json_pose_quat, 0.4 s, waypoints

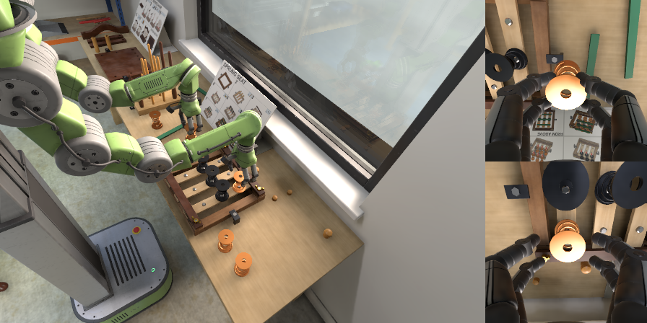R 560 -215 131, 0 0 -100, -1 100 0, 68, tips 19 -42 146, 18 42 146, -18 42 146, -18 -40 147. L 490 70 168, 0 0 -100, -1 100 0, 24, tips 19 19 145, 18 -21 145, -18 -20 145, -18 21 145. Base. Camera 165 -698 911, 42 51 -75, 84 -54 9
{"right": {"position": [0.560, -0.215, 0.131], "rotation": [0.002, -0.004, 1.000, 0.002], "gripper": 0.068, "thumb": [0.019, -0.042, 0.146], "index": [0.018, 0.042, 0.146], "middle": [-0.018, 0.042, 0.146], "ring": [-0.018, -0.040, 0.147]}, "left": {"position": [0.490, 0.070, 0.168], "rotation": [0.000, -0.003, 1.000, 0.002], "gripper": 0.024, "thumb": [0.019, 0.019, 0.145], "index": [0.018, -0.021, 0.145], "middle": [-0.018, -0.020, 0.145], "ring": [-0.018, 0.021, 0.145]}, "base": [0.000, 0.000, 0.000]}

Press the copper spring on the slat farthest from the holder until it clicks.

{"right": {"position": [0.560, -0.253, 0.132], "rotation": [0.001, -0.003, 1.000, 0.001], "gripper": 0.069, "thumb": [0.018, -0.042, 0.146], "index": [0.018, 0.043, 0.146], "middle": [-0.018, 0.043, 0.146], "ring": [-0.018, -0.042, 0.147]}, "left": {"rotation": [-0.002, -0.003, 1.000, 0.001], "gripper": 0.009, "thumb": [0.018, -0.005, 0.134], "index": [0.019, 0.014, 0.128], "middle": [-0.017, 0.016, 0.125], "ring": [-0.017, -0.012, 0.128]}, "base": [-0.001, 0.001, 0.000]}
